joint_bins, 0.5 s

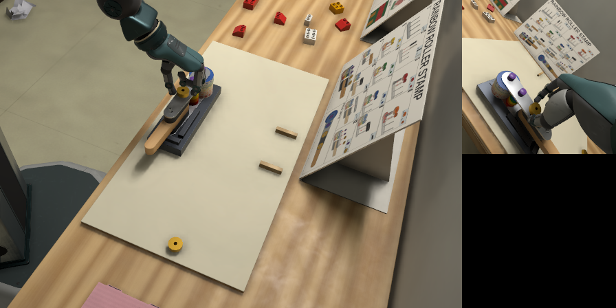R joints 21 69 127 -54 0, 417 -121 107, 0 0 -100, 93 -36 0, 17, tips 12 25 125, 19 68 125, 7 44 70. Torso joints 858. Base. Camera 289 -805 763, 22 59 -78, 97 -24 10

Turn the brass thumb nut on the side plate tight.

128 128 128 128 128 0 129 142 127 129 114 125 128 128 128 128 128 128 128
